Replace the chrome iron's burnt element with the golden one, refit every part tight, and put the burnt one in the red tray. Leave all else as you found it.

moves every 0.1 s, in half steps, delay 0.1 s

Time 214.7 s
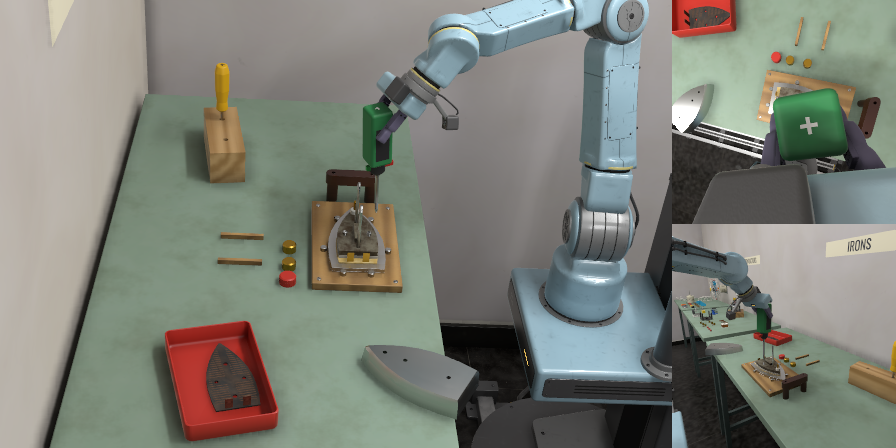C534 R536729652442577473458500591041e639686700

R500518480493498513500
R501520496
R502512501
R500504500502500501500
hold
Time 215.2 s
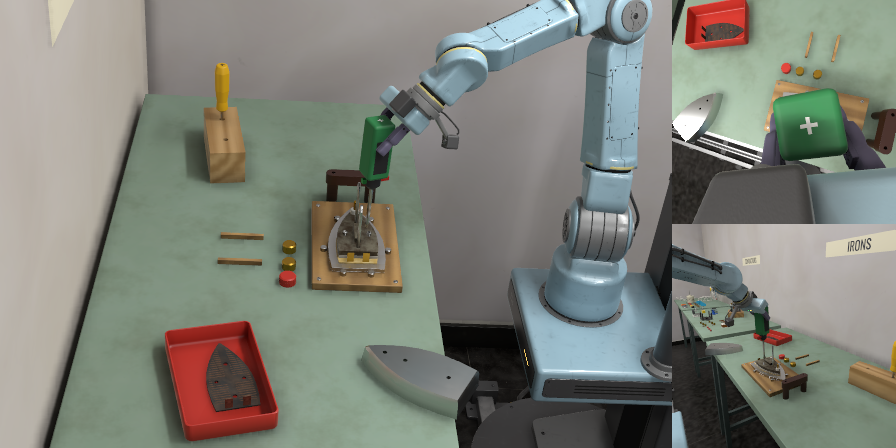C534 R536733648436571470458500591041e641686700

hold
R502504504
R504510505502500501500
R504510505
R502506501
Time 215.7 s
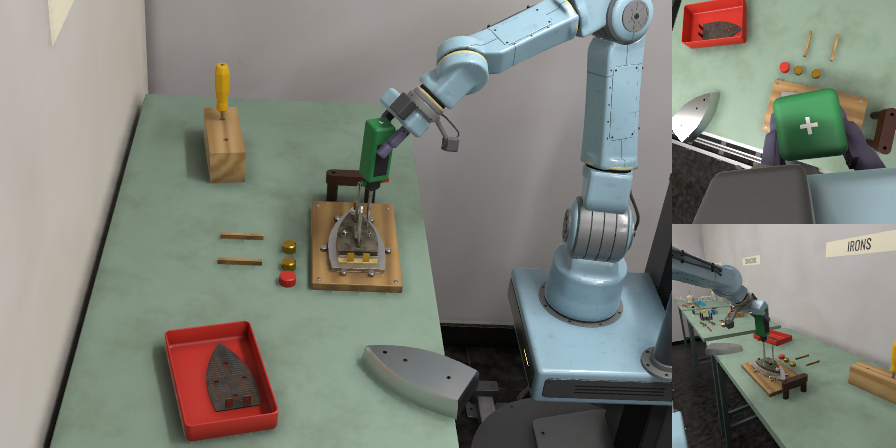C534 R536735648436571470458500591041e641686701

R500506500
R500508500
R500510500
R498510499498500499500
R500510497
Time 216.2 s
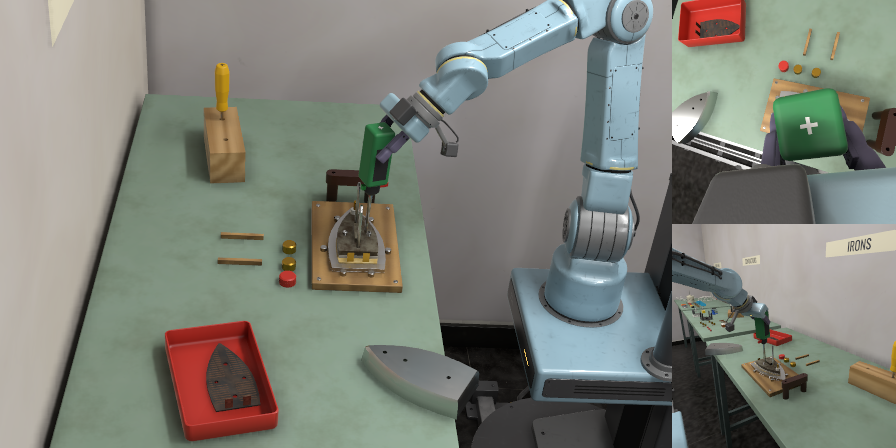C534 R536737648436570470458500591041e641686700

R500508500498500496500
R500506500
hold
R501508498
hold
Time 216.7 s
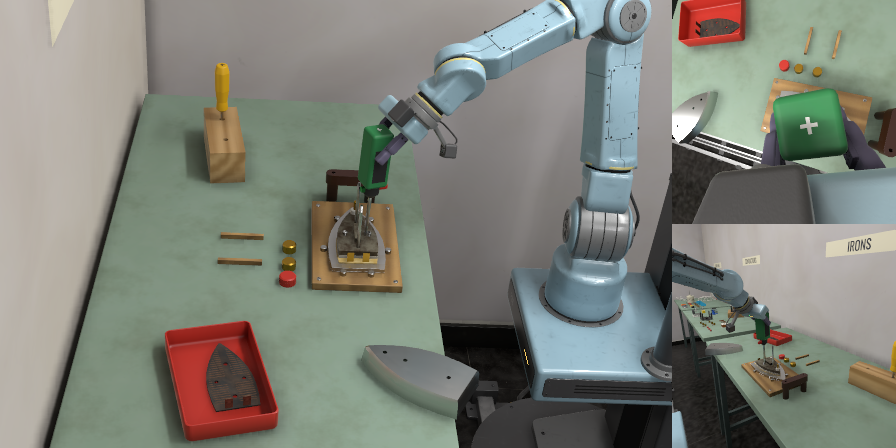C534 R536738648436571470458500591041e640686700

hold
hold
R501510498
hold
hold
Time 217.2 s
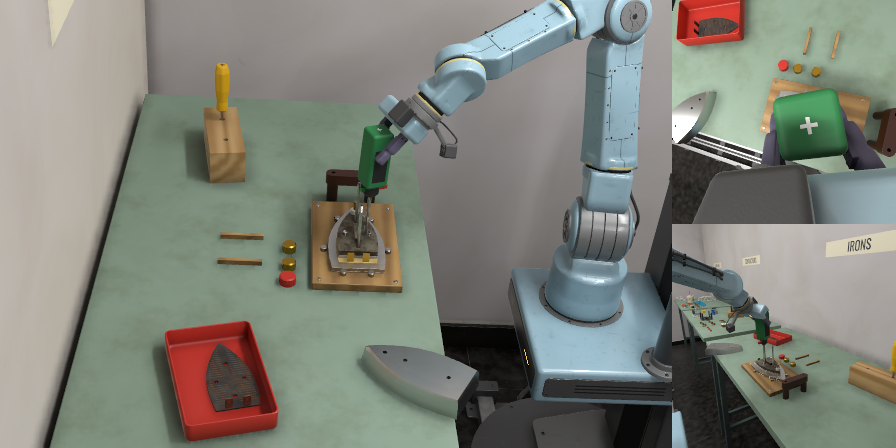C534 R536738648436571470458499591041e640686700

hold
hold
hold
R501512498
hold
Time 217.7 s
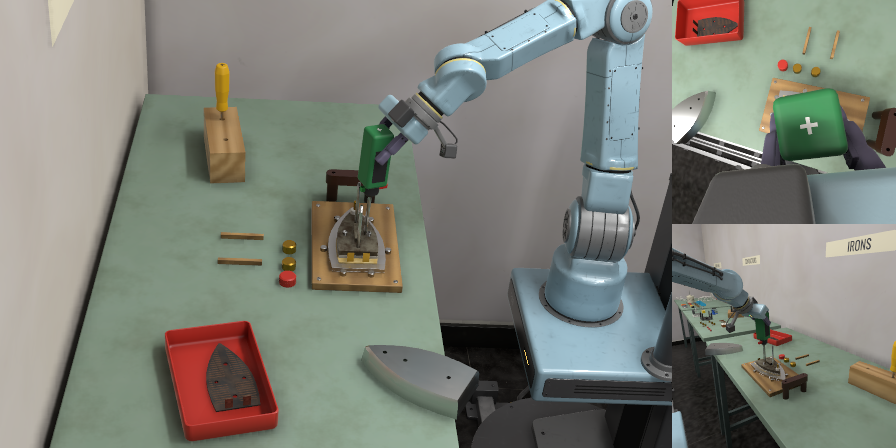C534 R536738649436571471458499591041e640686699

hold
hold
hold
R501512496
hold
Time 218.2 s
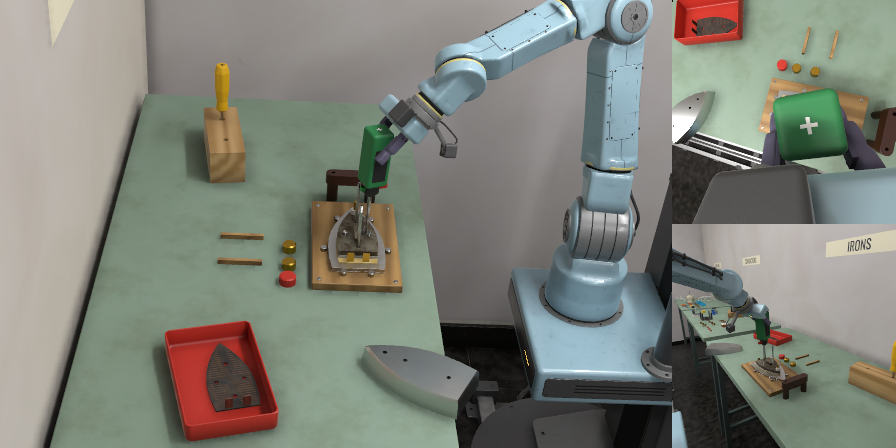C534 R536738649436571471458499591041e640686699

hold
hold
hold
hold
hold
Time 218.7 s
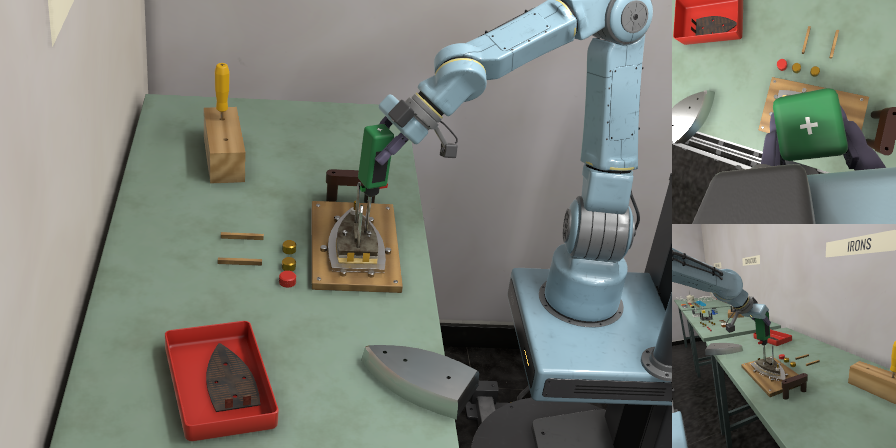C534 R536738649436571471458498591041e640686699

hold
hold
hold
hold
hold
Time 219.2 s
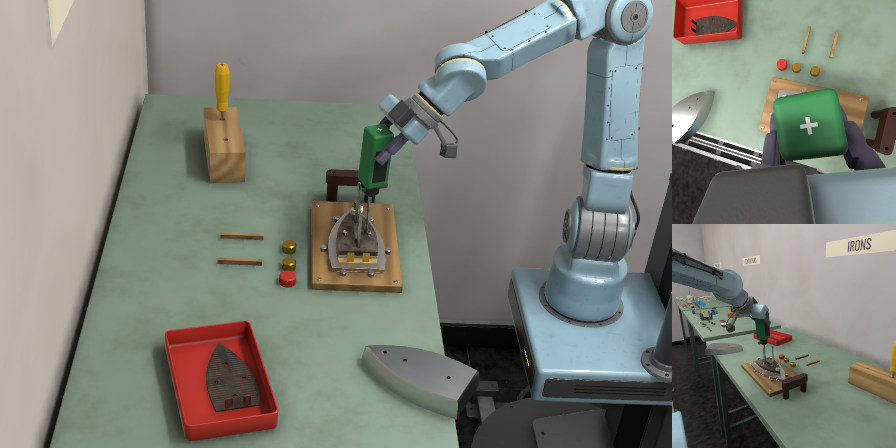C534 R536738649436571472458498591041e640686699

hold
hold
hold
hold
hold
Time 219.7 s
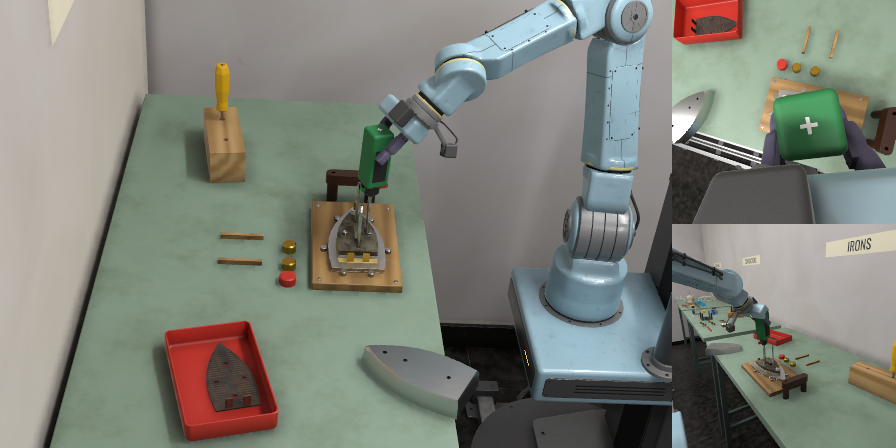C534 R536738649436571471458499591041e640686699

hold
hold
hold
hold
hold
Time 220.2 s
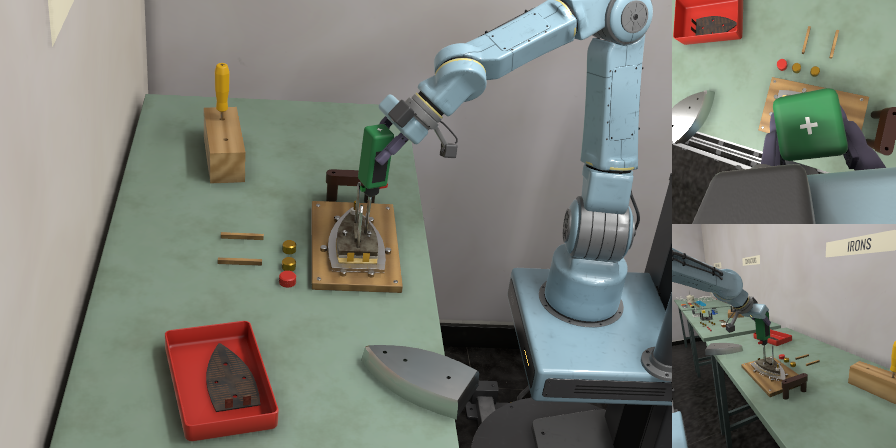C534 R536738649436571472458498591041e640686699

hold
hold
hold
hold
hold
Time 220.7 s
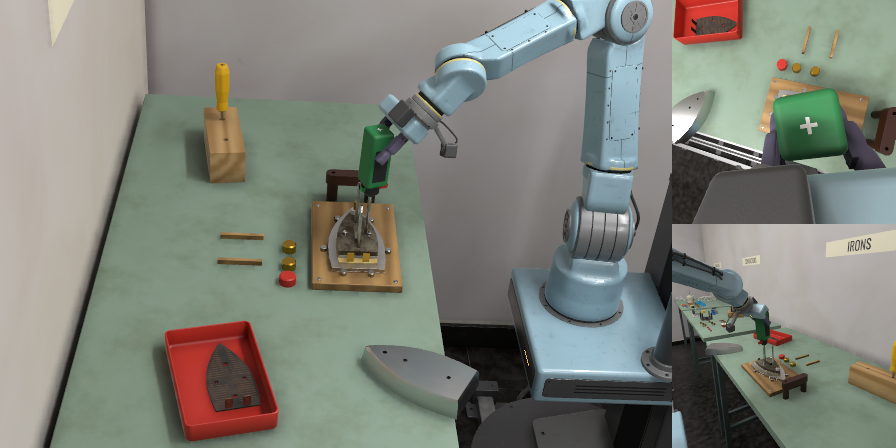C534 R536738649436571471458498591041e640686699

hold
hold
hold
R501514496
hold
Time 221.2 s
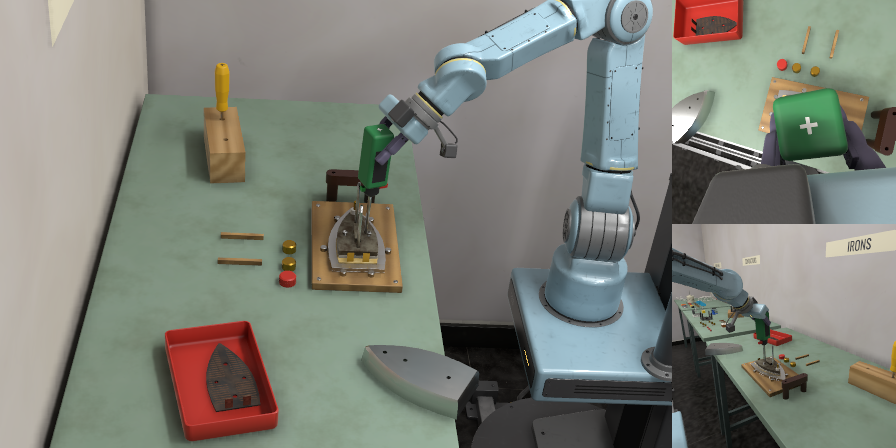C534 R536738649436571471458498591041e640686699

hold
hold
hold
hold
hold
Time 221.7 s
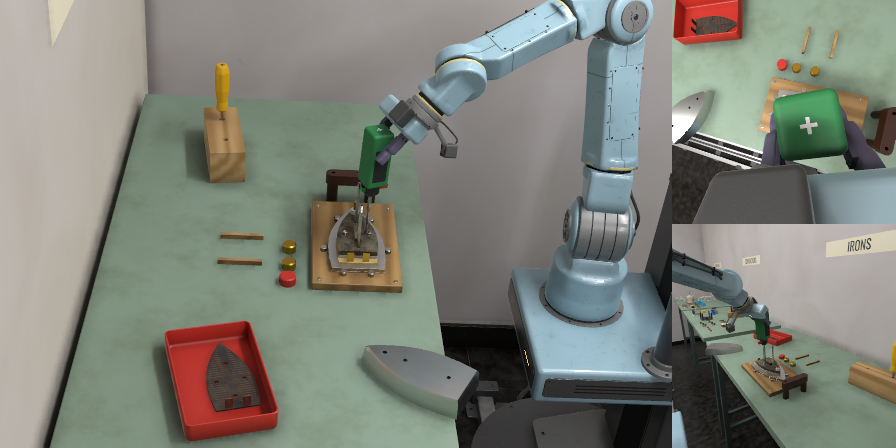C534 R536738649436571472458498591041e640685699

hold
hold
hold
hold
hold
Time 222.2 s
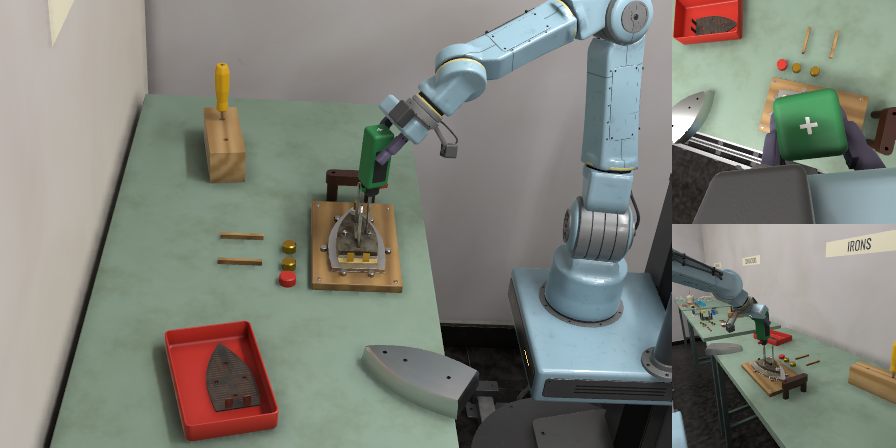C534 R536738649436571472458498591041e640685699

hold
hold
hold
hold
hold
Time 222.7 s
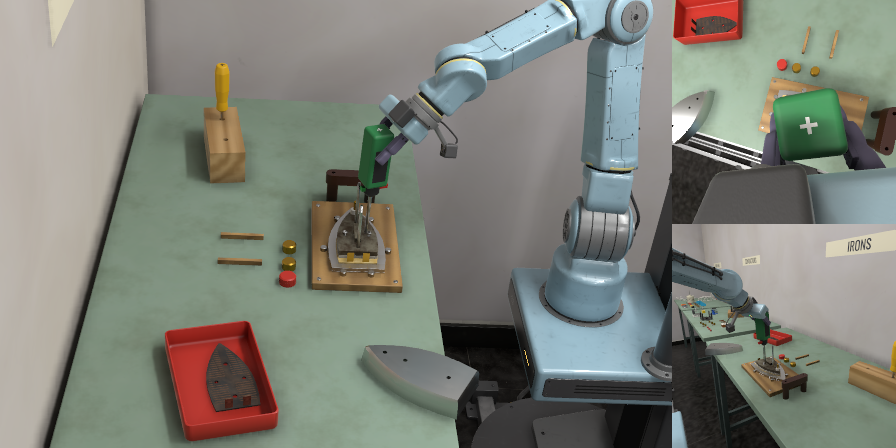C534 R536738649436571472458498591041e640685699

hold
hold
hold
hold
hold
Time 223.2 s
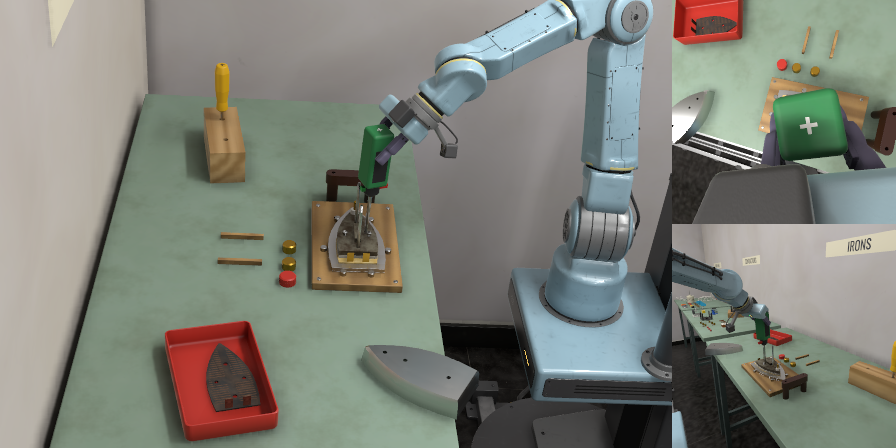C534 R536738649436571472458498591041e640685699

hold
hold
hold
hold
hold
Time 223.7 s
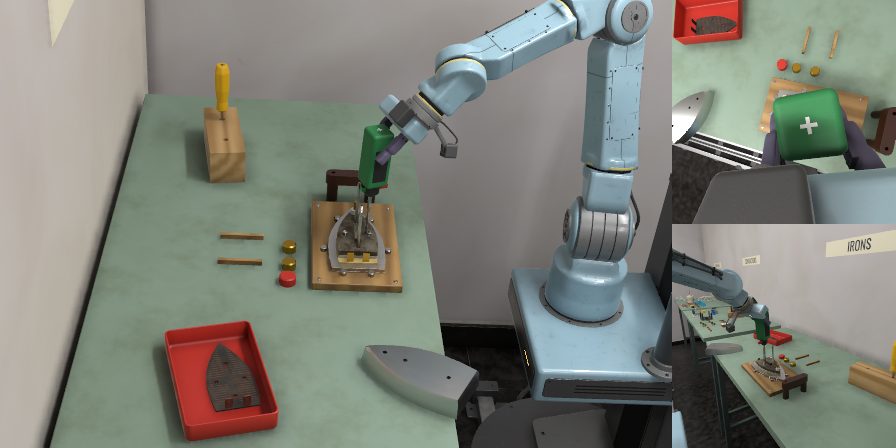C534 R536738649436571472458498591041e640685699

hold
hold
hold
hold
hold
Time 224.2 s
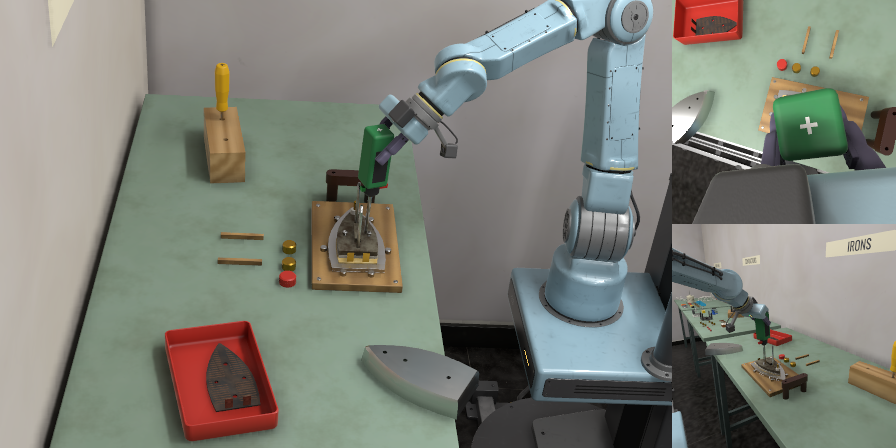C534 R536738649436571472458498591041e640685699

hold
hold
hold
hold
R503500500496500499500
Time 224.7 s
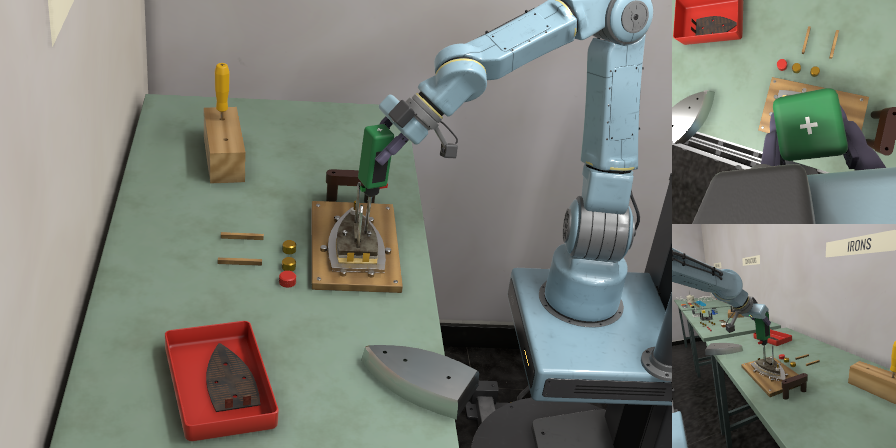C534 R536738649436571472458498591041e640685699

R505488504497500500500
R505482504
R504482501
hold
R499494502
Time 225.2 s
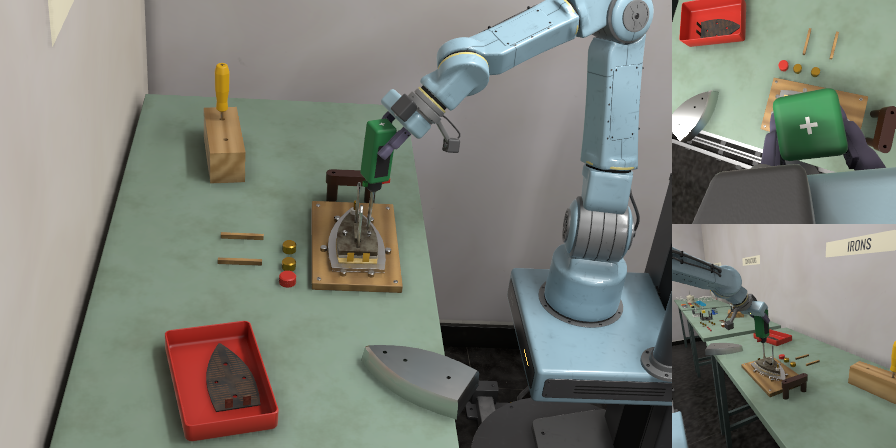C534 R537735649436571470458500591041e641686701

hold
hold
R502500501
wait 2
R501504498
R501508498499500502500
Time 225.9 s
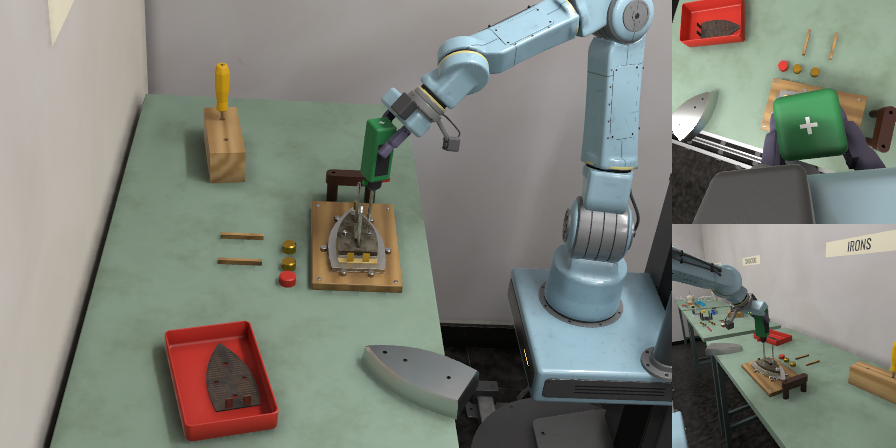C534 R537735649436571470458500591041e641686701

R501508498
R502506501
R502508501
R500512500
R498518499500500497500
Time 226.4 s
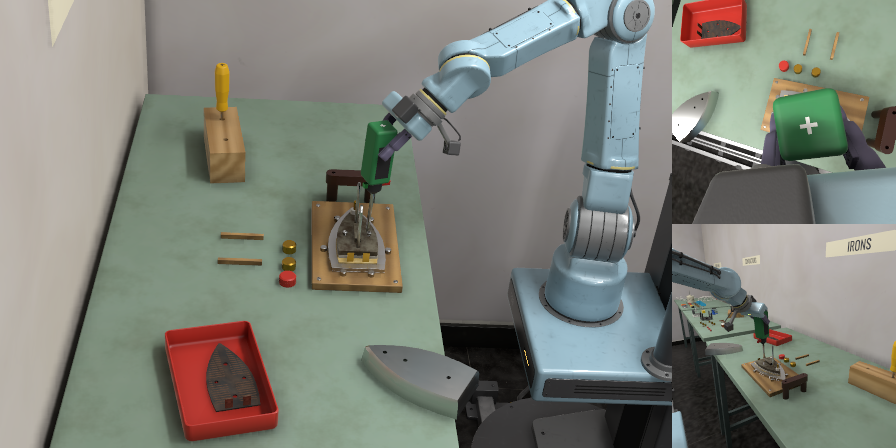C534 R537736649435570470458500591041e642686701

R497522498
R495526496495500496500
R491528496
hold
hold
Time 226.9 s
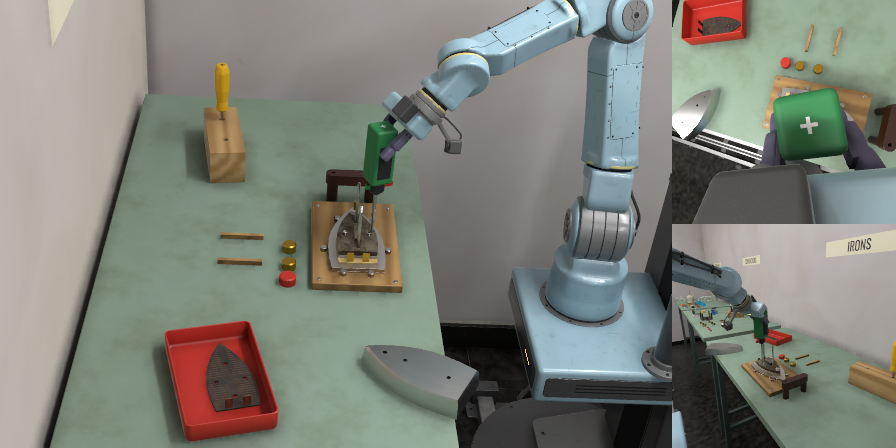C534 R537736648436570469457502590041e641686702

hold
hold
hold
hold
R494526501501500498500
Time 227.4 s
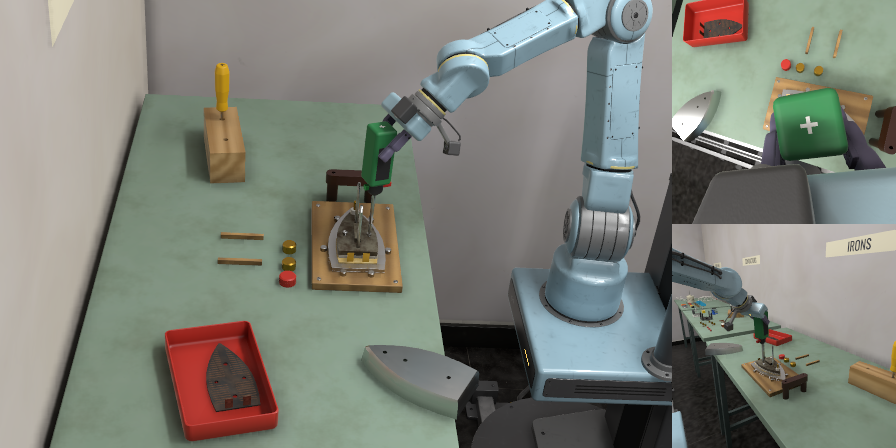C534 R537736649436570469457501590041e641686702

hold
R495524496
hold
hold
hold
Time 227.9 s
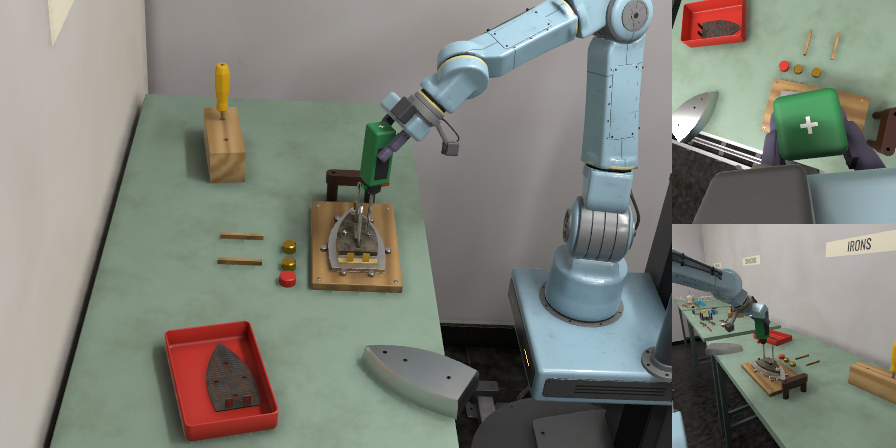C534 R537737649436571470458499591041e641686702

hold
hold
hold
hold
hold
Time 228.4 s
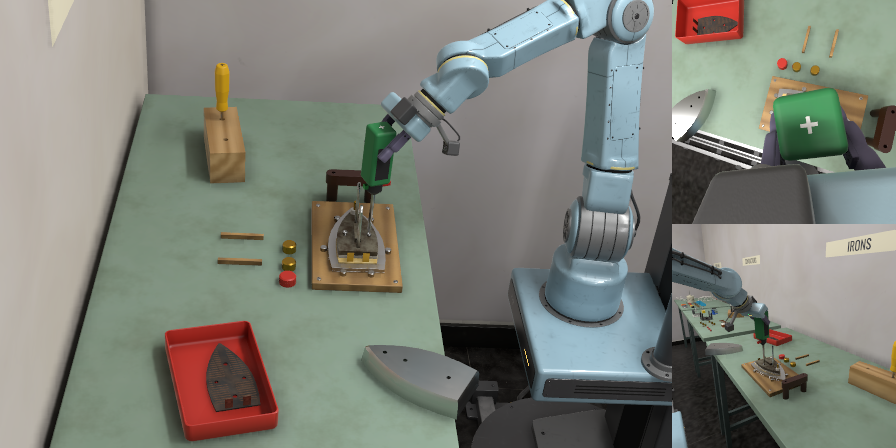C534 R537737649436571471458499591041e641686701

hold
hold
hold
hold
hold
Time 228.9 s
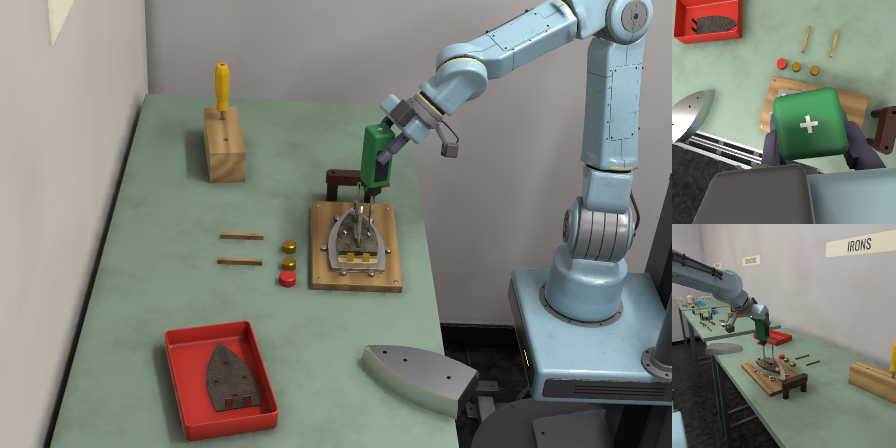C534 R537738649436571471458499591041e641686700

hold
hold
hold
hold
hold
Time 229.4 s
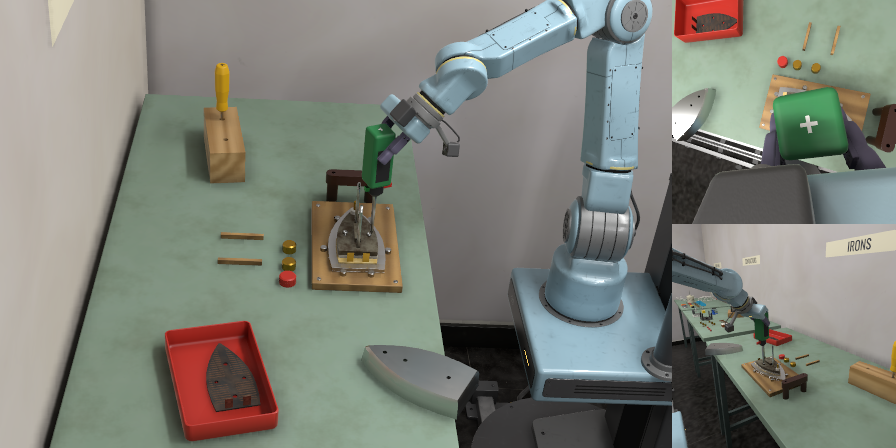C534 R537738649438572471458500591041e640686701

hold
hold
hold
hold
hold
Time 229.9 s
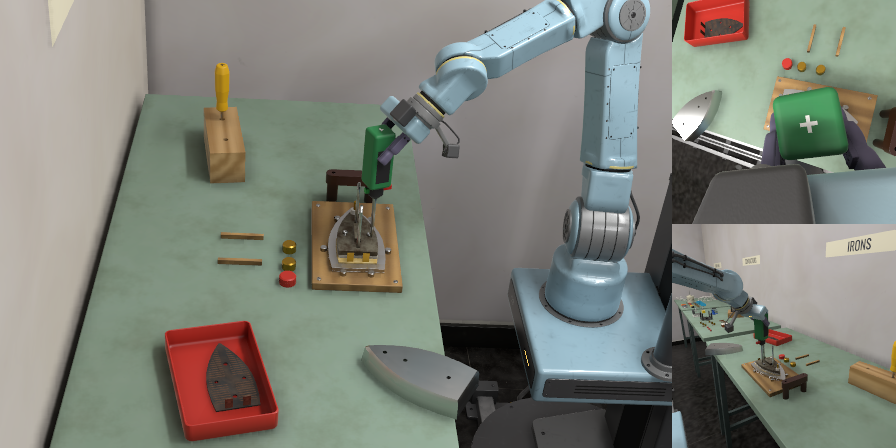C534 R537738648437570467457504590041e640686703

hold
hold
hold
hold
hold
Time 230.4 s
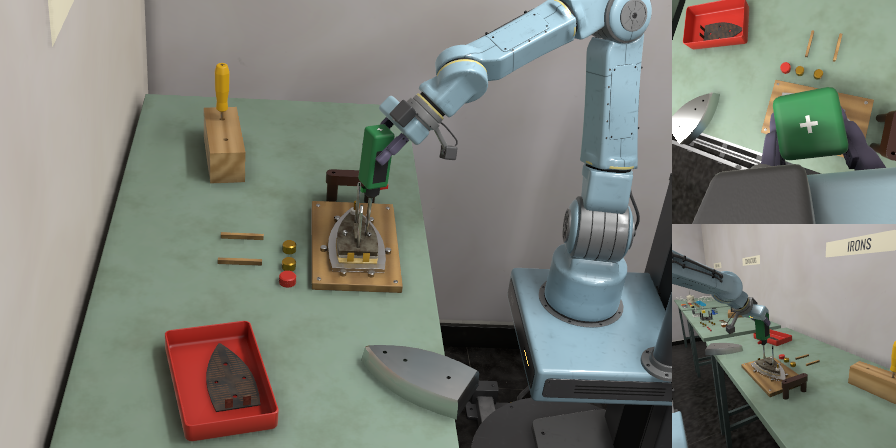C534 R536738649435569468457501590041e641686702

hold
hold
hold
hold
R505508496496500495500
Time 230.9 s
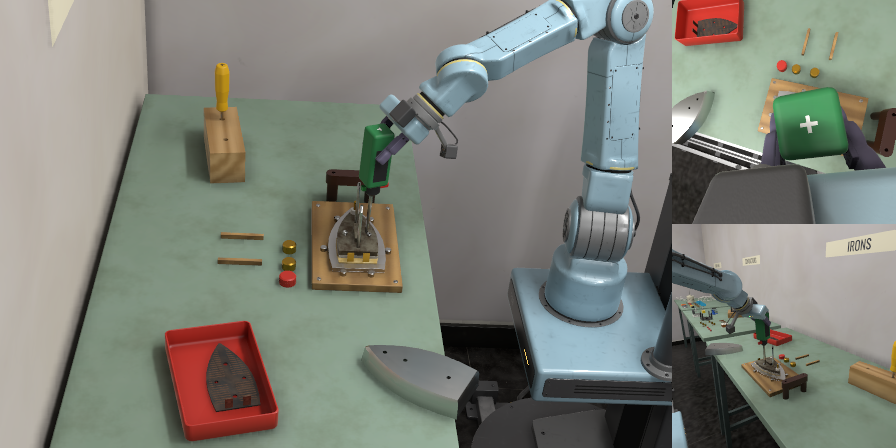C534 R536738649435570471458498591041e641686700

R506502495497500498500
R504500495496494499500
R504500495496490499500
R502496497
R502488497
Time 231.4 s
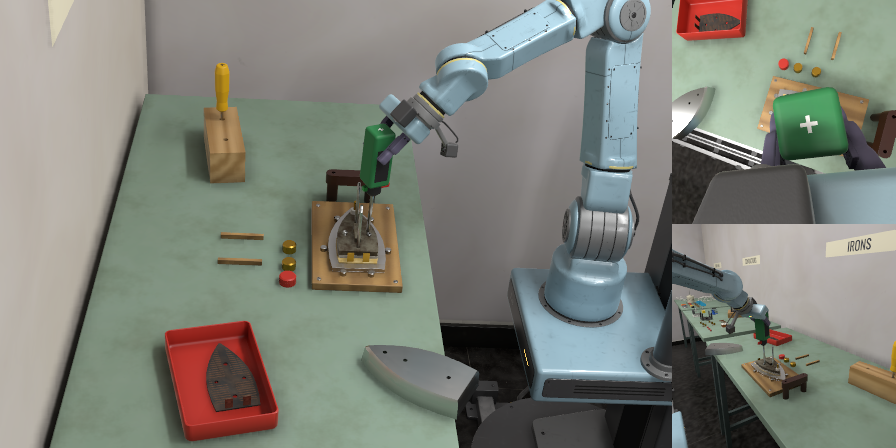C534 R537738649436570469454498589041e640687703

R498476496497504498500
R490472497497508498500
R472480497500506500500
R458492497
R454498496e467496471
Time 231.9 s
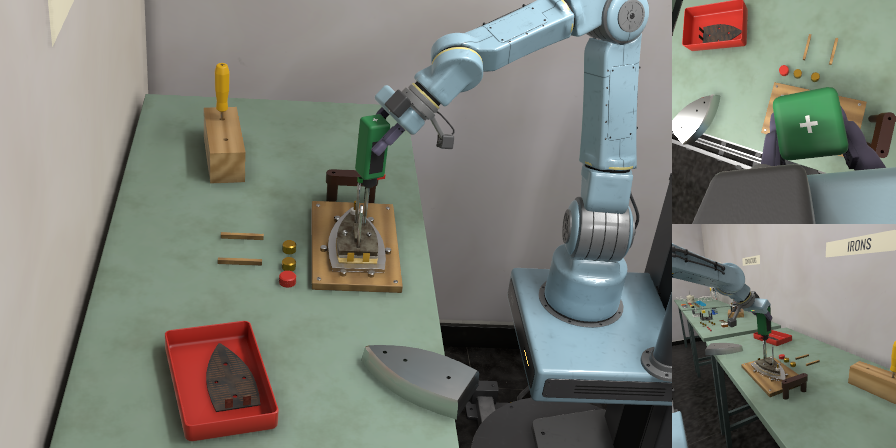C534 R533733648436571470457500590041e639686700

R460498498
R477502498
R493504500
hold
R500500503
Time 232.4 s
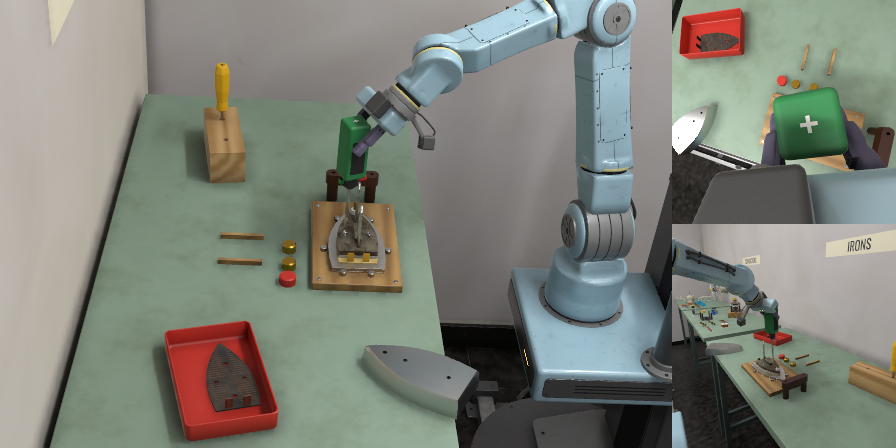C534 R526734648436571470457500590041e632686696

hold
hold
R497502500500500500500
R496504499500500497500
R497506500
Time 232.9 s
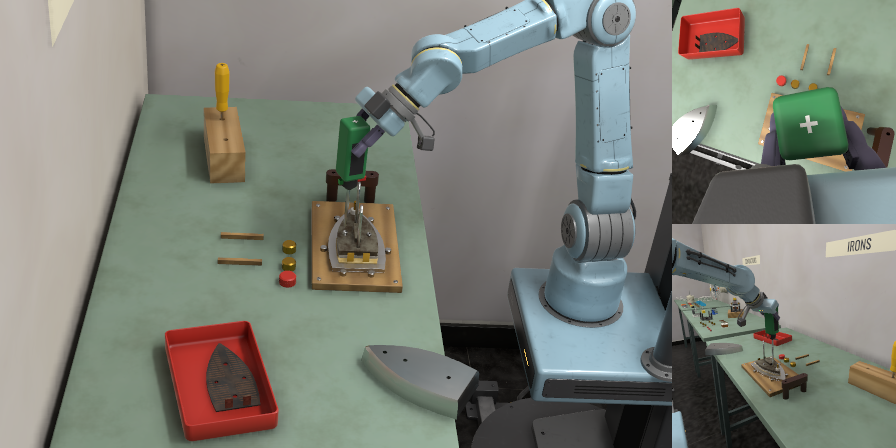C534 R525735648436571470457500590041e632686696

R500506500
R502506501
R500508500
R500510500
R498510499498500499500
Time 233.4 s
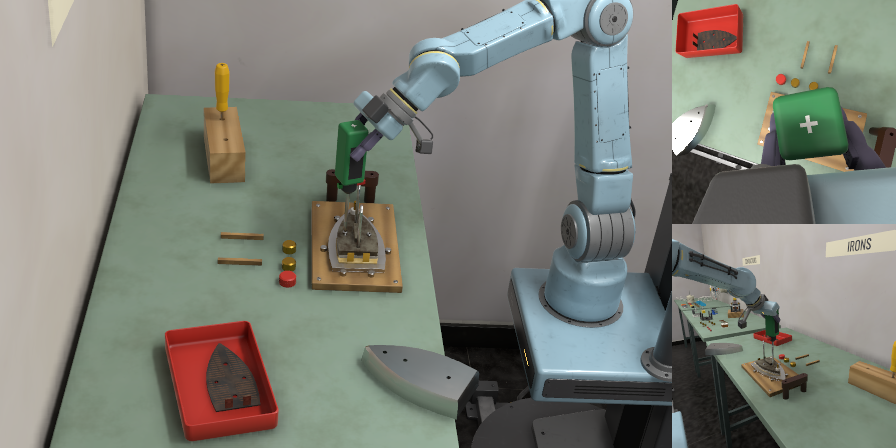C534 R525737648437572470457501590041e631686696

R497512498497500498500
R497516498
hold
hold
R498516499
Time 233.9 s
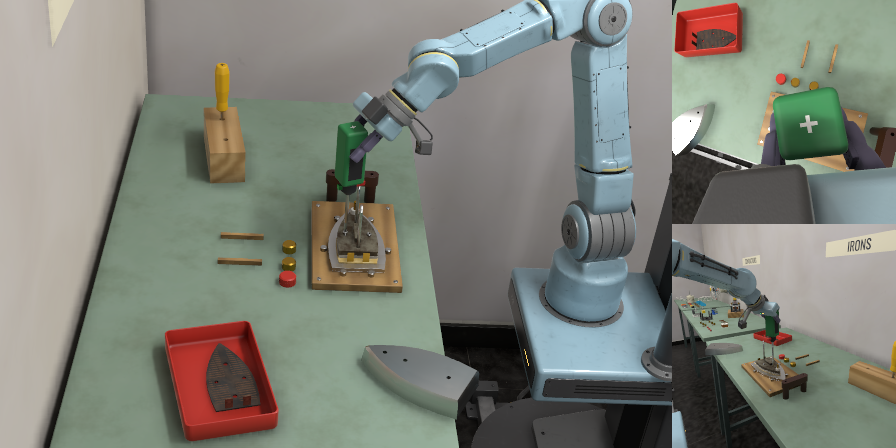C534 R525737648437572470457500590041e630686696

hold
hold
hold
R498516499
hold
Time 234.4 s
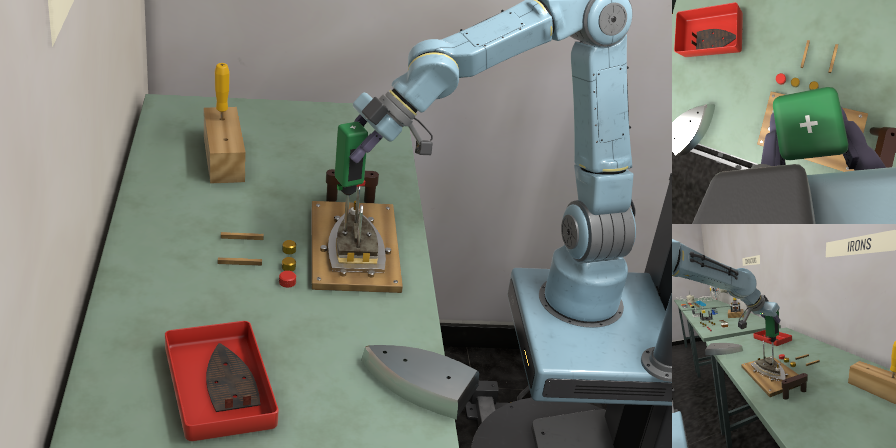C534 R525737648437572470457500590041e630686696

R498516499
hold
R498516499
hold
R498518499
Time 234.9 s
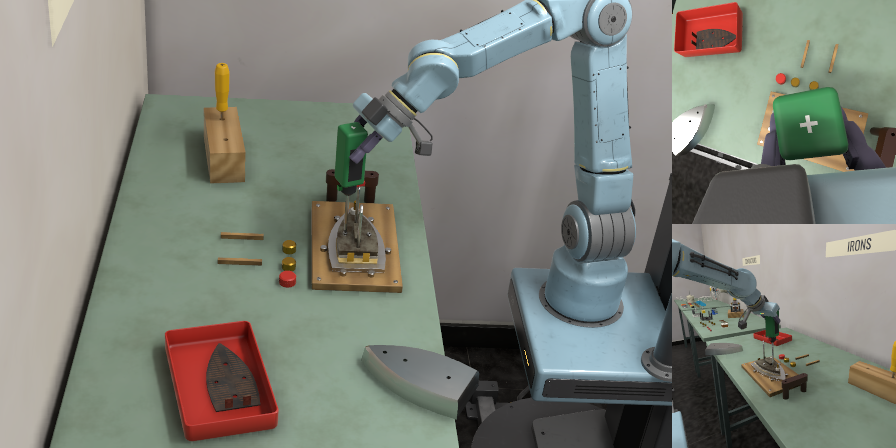C534 R525737648437572470457501590041e630686696

hold
hold
hold
hold
hold
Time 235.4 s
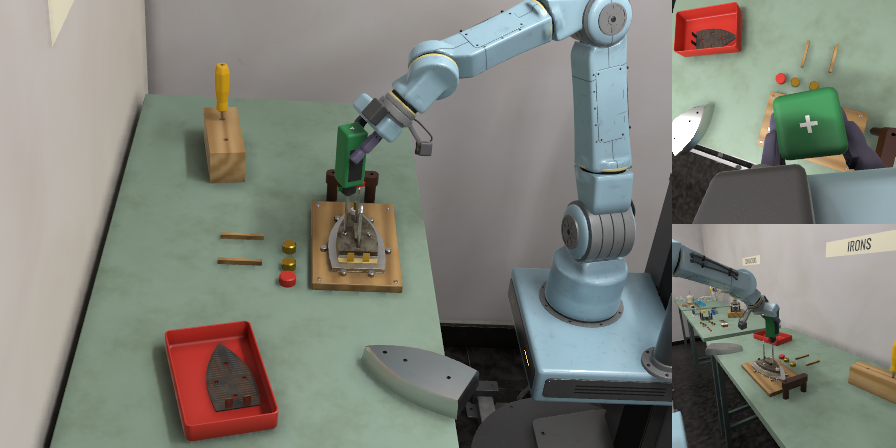C534 R525738648437572470457501590041e630686696

hold
hold
hold
hold
hold
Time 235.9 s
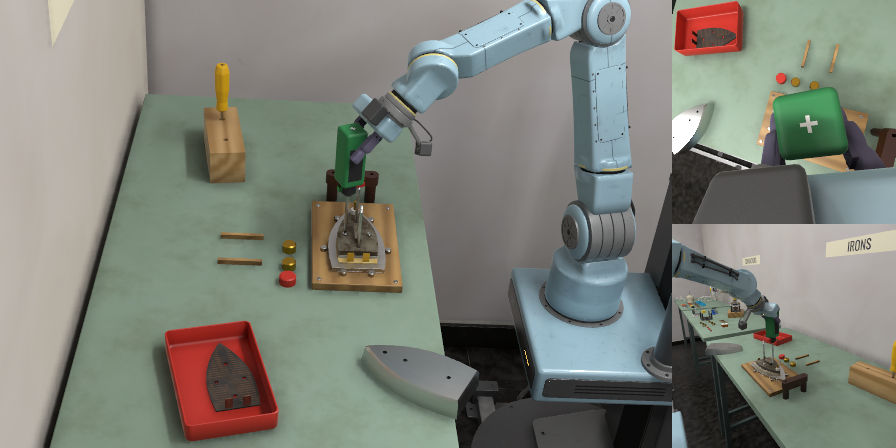C534 R525738648438572469456501590041e630686697

hold
R500508500498504499500
R502502501500502500500
R503500500500498500500
R503498500500494500500
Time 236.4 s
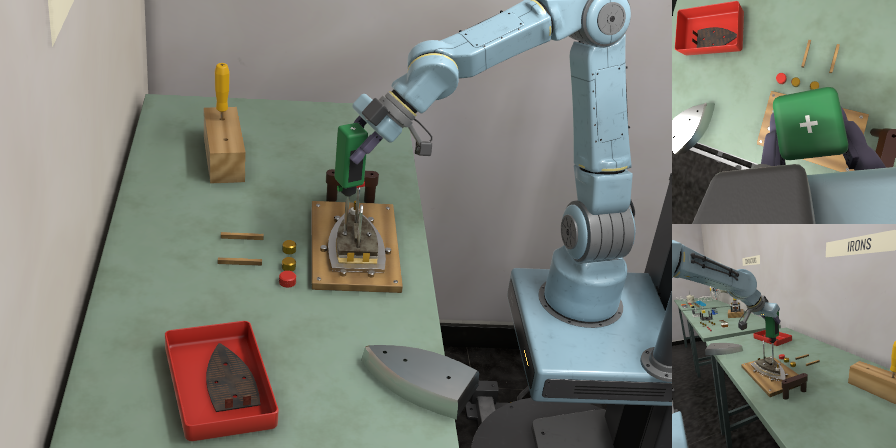C534 R525738648437572469456501590041e630686697

R502494501
R503486502
R516478502500504500500
R529474501502508501500
R546484501502506501500e544496507
